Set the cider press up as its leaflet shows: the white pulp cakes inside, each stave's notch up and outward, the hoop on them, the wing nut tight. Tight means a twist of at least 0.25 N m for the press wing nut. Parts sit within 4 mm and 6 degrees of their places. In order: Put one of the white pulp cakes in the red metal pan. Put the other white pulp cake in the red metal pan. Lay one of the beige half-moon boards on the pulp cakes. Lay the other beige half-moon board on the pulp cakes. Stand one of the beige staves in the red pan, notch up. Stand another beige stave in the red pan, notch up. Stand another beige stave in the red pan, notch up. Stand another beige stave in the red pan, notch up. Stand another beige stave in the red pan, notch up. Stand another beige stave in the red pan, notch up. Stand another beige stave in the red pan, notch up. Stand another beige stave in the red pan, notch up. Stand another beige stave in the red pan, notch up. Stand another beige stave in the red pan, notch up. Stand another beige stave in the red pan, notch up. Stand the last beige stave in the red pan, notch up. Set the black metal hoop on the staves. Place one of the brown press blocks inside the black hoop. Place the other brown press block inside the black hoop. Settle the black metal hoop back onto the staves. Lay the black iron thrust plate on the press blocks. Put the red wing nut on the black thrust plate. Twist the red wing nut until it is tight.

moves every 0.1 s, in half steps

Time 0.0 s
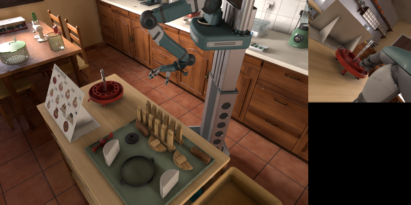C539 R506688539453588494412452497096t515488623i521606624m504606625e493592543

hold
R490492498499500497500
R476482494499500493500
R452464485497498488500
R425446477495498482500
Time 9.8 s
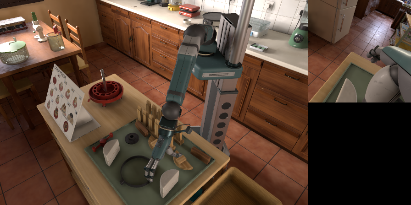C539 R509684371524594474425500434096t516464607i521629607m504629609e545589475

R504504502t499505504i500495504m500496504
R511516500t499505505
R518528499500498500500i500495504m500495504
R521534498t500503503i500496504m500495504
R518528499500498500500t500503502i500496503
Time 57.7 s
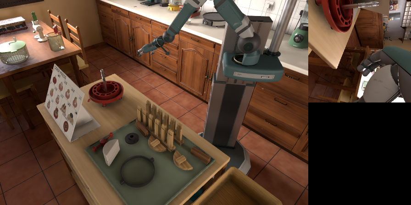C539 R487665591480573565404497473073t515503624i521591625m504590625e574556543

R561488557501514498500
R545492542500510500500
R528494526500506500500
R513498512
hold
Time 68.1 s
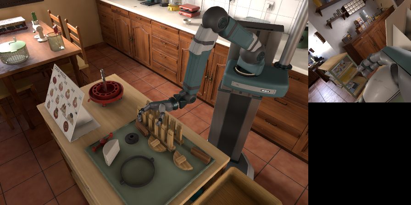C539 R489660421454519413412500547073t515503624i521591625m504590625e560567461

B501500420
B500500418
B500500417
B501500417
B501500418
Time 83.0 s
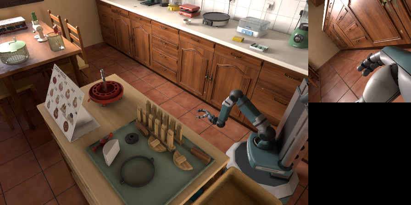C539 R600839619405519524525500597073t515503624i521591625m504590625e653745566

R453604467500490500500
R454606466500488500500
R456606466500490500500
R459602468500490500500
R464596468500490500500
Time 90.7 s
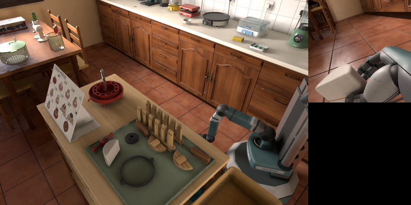C539 R570880581418556487485500599037t513521624i520573625m504573625e630769554

R477442436507476468500
R479442435509474469500
R479442435509472469500
R479442435510470470500
R481442436512468470500
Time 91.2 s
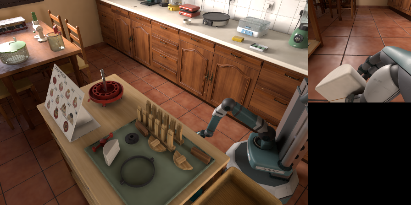C539 R566866564443578475460499591037t513521624i520573625m504573625e632745541

R484442435514466471500
R485442433516464472500
R485444433518460473500t505528492
R486444434519458475500
R488442434523456477500
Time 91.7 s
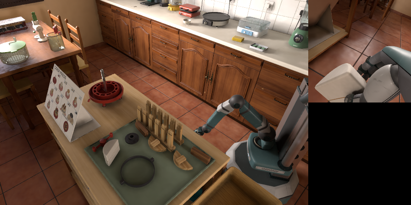C539 R564852547474593475429499571037t515521624i520573625m504573625e640728529

R491444433524452480500
R493444432526450480500
R493444432527446483500
R496444431530444486500
R499444430530444491500
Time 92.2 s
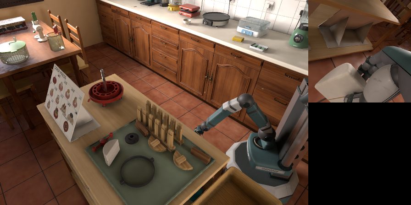C539 R565837530497600495404499528037t515520624i520573625m504572625e648718518

R502444432529444493500
R504446432530444495500
R507450436529446499500t501528492
R508454440527452503500
R507464453520464504500
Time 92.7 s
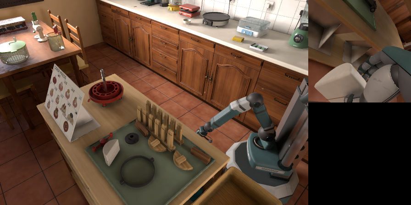C539 R566825516496598519402499483037t515520624i520573625m504572625e658710510

R504476469513476501500
R502488484506488500500
hold
hold
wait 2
R500492500e500494500
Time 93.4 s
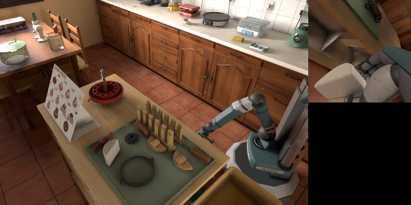C539 R567822512492597525404500472037t515520624i520573625m504572625e661709508

R500482500e500484500
R500474500e500476500
R500470500e500470500
R500464500e500464500
R500456500e502458501
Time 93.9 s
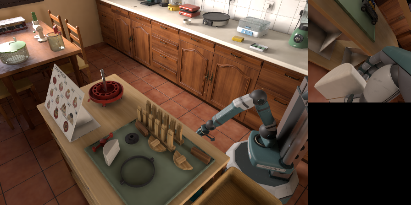C539 R567815512492597525404500472037t515520624i520573625m504572625e661702508

R500448500e504456500
R500446500e507454499
R500450500e504456500
R500456500e502458501
R500458500e500460500
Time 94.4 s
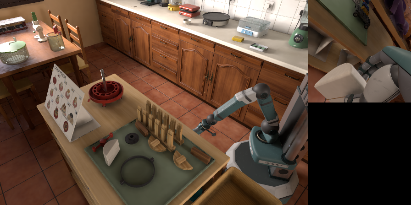C539 R567802512492597525404500472037t515520624i520573625m504572625e662690508

R502458501e502458501
R502456501t500528491e502458501
R500458500e500460500
R500458500e500460500
R500458500e500460500
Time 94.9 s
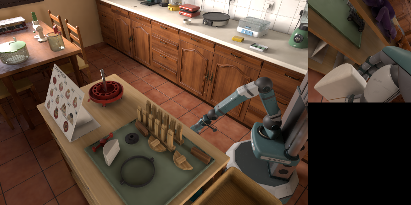C539 R567791512492597525404500472037t514521624i520573625m504573625e662679508

R500458500e500460500
R500458500e500460500
R500458500e500458500
R500454500e502458501
R500456500e502458501
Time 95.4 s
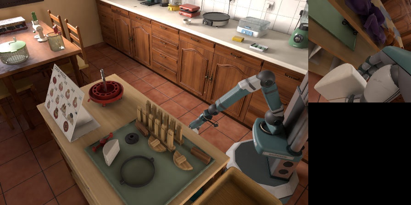C539 R567779512492597525404500472037t513521624i520573625m504573625e662667508

R502460501e500460500
R502462501e498460499
R500458500e500458500
R500454500t503528492e502458501
R500456500e500458500
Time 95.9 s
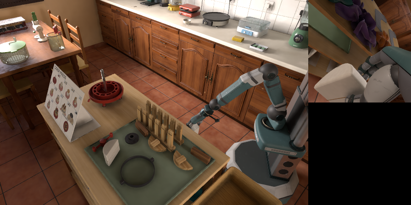C539 R567768512492597525404500472037t514521624i520573625m504573625e662656508

R500454500e502458501
R500458500e500460500
R500460500e500460500
R500458500e500458500
R500454500e502458501
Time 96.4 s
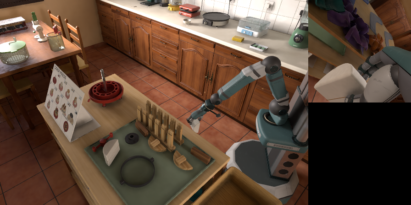C539 R567757512492597525404500472037t514521624i520573625m504573625e662645508

R500456500e502458501
R500460500e500460500
R502458501e500460500
R502458501e500458500
R500460500e497458501
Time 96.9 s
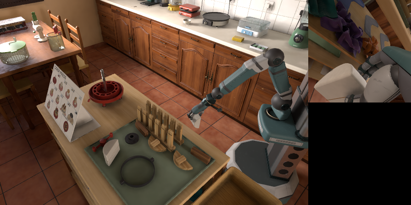C539 R567745512492597525404500472037t514521624i520573625m504573625e662633508

R500466500e494460500
R500472500e496468500
R500480500e498480499
R500488500e500490500
hold
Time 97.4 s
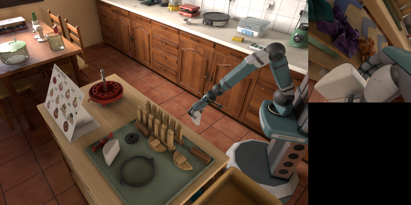C539 R567739512492597525404500472037t514521624i520573625m504573625e660626508

hold
hold
R500494500
R500488500e502490501
R500480500e500480500
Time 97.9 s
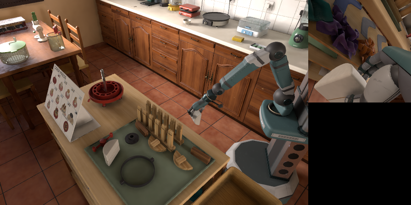C539 R567738512492597525404500472037t514521624i520573625m504573625e661626508

R502472501e500474500
R502466501e502468501
R500460500e502462501
R500452500e503458499
R500446500e506454500
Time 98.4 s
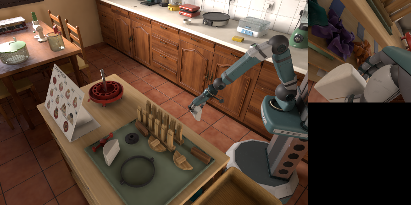C539 R567727512493597525404500472037t514521624i520573625m504573625e661616508

R500446500e506454500
R500452500e504456500
R500456500e502458501
R502458501e500458500
R502458501e500458500
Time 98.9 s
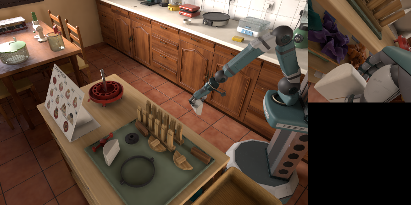C539 R567715512492597525404500472037t514521624i520573625m504573625e662604508

R500456500e500458500
R500454500e502458501
R500456500e500458500
R500456500e500458500
R500458500e500458500
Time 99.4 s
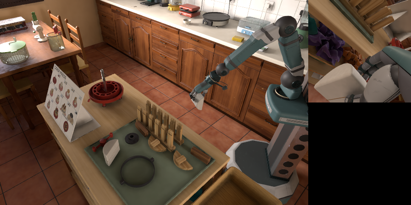C539 R567703512492597525404500472037t514521624i520573625m504573625e662593508

R502456501e502458501
R502456501e502458501
R500458500e500458500
R500456500e500458500
R500456500e500458500
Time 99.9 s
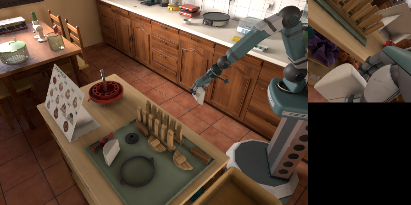C539 R567692512492597525404500472037t514521624i520573625m504573625e662581508

R500456500e500458500
R500454500e502458501
R500458500e502458501
R502458501e500458500
R502458501e500458500
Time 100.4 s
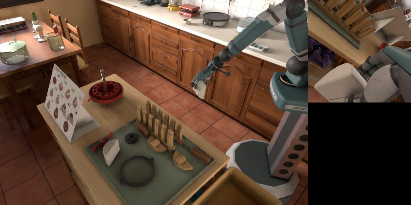C539 R567680512492597525404500472037t514521624i520573625m504573625e662570508

R500456500e500458500
R500454500e502458501
R500454500e502458501
R500456500e502458501
R500458500e500460500
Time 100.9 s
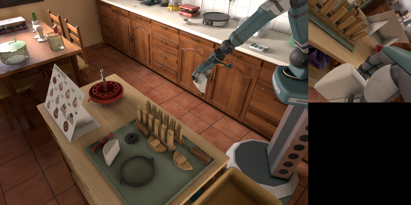C539 R567669512492597525404500472037t514521624i520573625m504573625e662558508

R500460500e500460500
R502460501e500460500
R502460501e500460500
R500462500e497460501
R500470500e493464501
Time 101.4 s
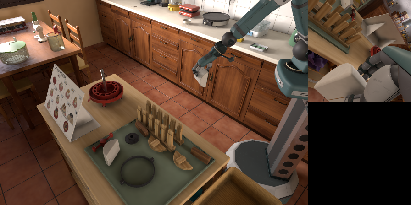C539 R567659512492597525404500472037t514521624i520573625m504573625e661547508

R500478500e496474500
R500486500e498486499
R502492501
hold
hold
R500496500
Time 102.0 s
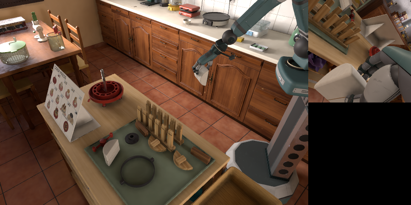C539 R567657512492597525404500472037t514521624i520573625m504573625e661544508

Rt504528492
hold
B505500500
B513500500
B523500500
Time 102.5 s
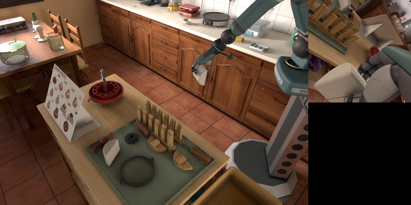C539 R563656513492597525404500472037t516520624i520573625m504572625e658543509

B532500499
B540500499
B548500499
B555500499
B560500499
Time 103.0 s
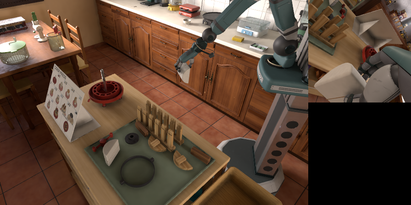C539 R539656521492597525404500472037t516520624i520573625m504572625e636543515

Rt501528491 B563500498
B566500498
B568500498
B569500499
B567500499
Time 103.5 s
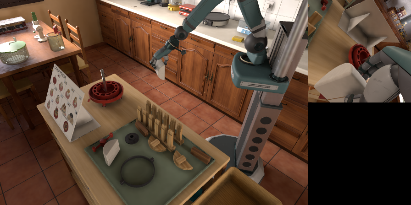C539 R503657532493597525404500473037t515521624i520573625m504573625e601543526

B565500499
B561500498
B556500498
B549500499
B542500499
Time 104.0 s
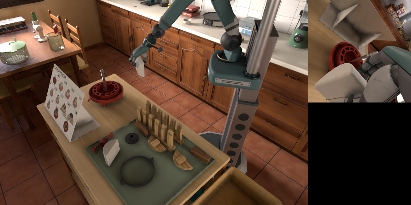C539 R474657541493597525404500473037t515521624i520573625m504573625e570543535

B534500499
B526500500
B517500500
hold
hold
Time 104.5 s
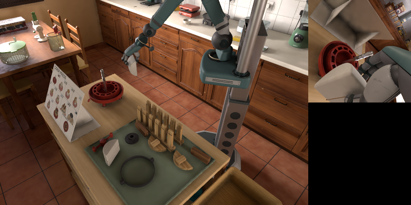C539 R464657544493597525404500473037t515521624i520573625m504573625e558543539

hold
hold
hold
hold
hold
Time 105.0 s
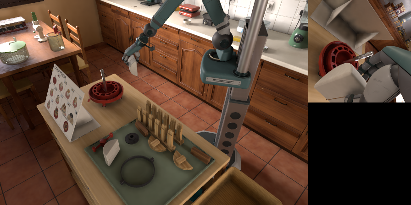C539 R465657544493597525404500473037t515521624i520573625m504573625e558543539

R502510490509486504500
R504524478522470511500
R509544462536452519500t501528492i500482496
R512560449547438527500
R514572443552438538500
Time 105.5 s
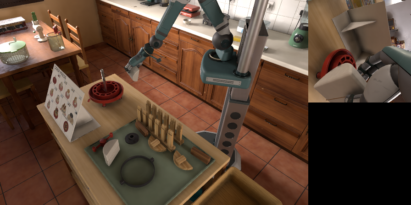C539 R465667536463582544422498437037t514521624i521573626m504573625e553546536

R515578441551444546500
R517578442548452552500
R519580443544460556500
R518582445539468559500
R517582447535474559500
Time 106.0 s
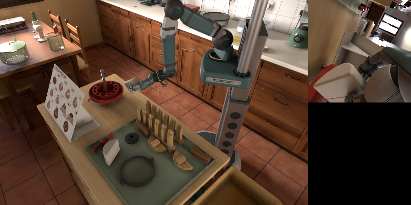C539 R467687521416530545453499412037t514521624i521573626m504573625e526574525

R515578452528480554500
R516572461523486546500
R512560475514492529500
R507548488507496516500
R502534494
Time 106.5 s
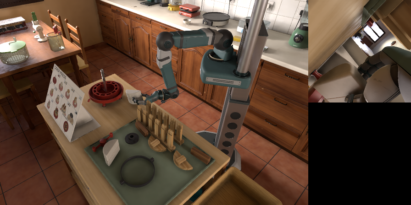C539 R470703514408497539461500408037t514521624i521573626m504573625e514611516

R501522498
R501508498
hold
hold
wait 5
R499500502t501524494i500484496m500491497
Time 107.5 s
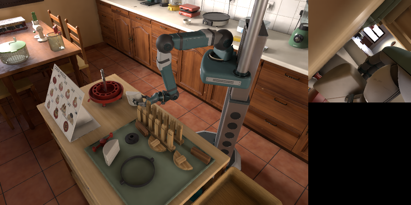C539 R470704513408497539461500408037t514521624i521573626m504573625e514614516

R499504502t501522495i500486497m500492498
R502508501t501520496i500487497
R502508501t501519496i499488497m500493498
R500508500t500518496i499489498
R500508500t500518496
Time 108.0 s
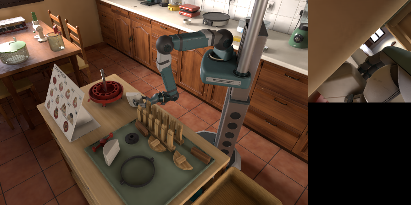C539 R470707514408497539461500408038t515520624i521573625m504573626e514616516

R503508499t500517496
R505508498499500497500m500494498
R505508498500500496500t500516497i500489498
R507506499498500495500
R507506499498500495500
